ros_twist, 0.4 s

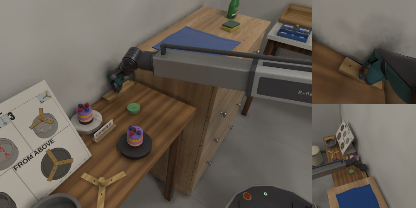R 927 -115 832, 0 0 -100, 90 -44 0, 0, tips 15 36 122, 16 63 122, 7 34 80, -8 30 73, -17 31 64. Base. Camera 486 648 1495, 23 -72 -65, -94 -33 3

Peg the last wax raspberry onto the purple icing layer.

twist: {linear: {x: 0.000, y: 0.000, z: 0.062}, angular: {x: 0.00, y: 0.00, z: 0.00}}
gripper: {position: 0.000}
thumb: {thumb_x: 0.002, thumb_y: 0.002, thumb_z: 0.000}
index: {index_x: 0.000, index_y: 0.000, index_z: 0.000}
middle: {middle_x: 0.000, middle_y: 0.000, middle_z: -0.003}
ring: {ring_x: 0.000, ring_y: 0.000, ring_z: -0.002}
little: {little_x: 0.000, little_y: 0.000, little_z: 0.000}
cmd_vel: {linear: {x: 0.000, y: 0.000}, angular: {z: 0.000}}
